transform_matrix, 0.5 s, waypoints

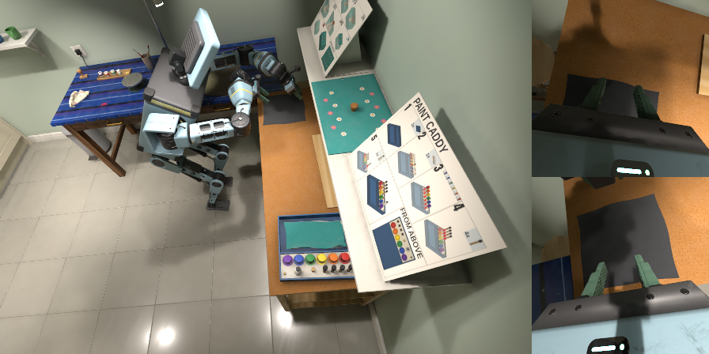R 497 159 97, 65 5 -76, 8 -100 0, 50. L 689 171 96, 56 4 -83, 8 -100 0, 50. Base. Camera 669 -1031 1127, -12 53 -84, 99 4 -12
right matrix: 0.754 0.079 0.652 0.497 0.060 -0.997 0.052 0.159 0.654 0.000 -0.756 0.097; gripper: 0.050
left matrix: 0.824 0.084 0.561 0.689 0.071 -0.996 0.045 0.171 0.562 0.003 -0.827 0.096; gripper: 0.050
base: 0.000 0.000 0.000

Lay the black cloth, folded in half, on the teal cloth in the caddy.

right matrix: 0.754 0.079 0.652 0.493 0.060 -0.997 0.052 0.158 0.654 0.000 -0.757 0.019
left matrix: 0.819 0.084 0.567 0.687 0.070 -0.996 0.047 0.172 0.569 0.001 -0.822 0.017
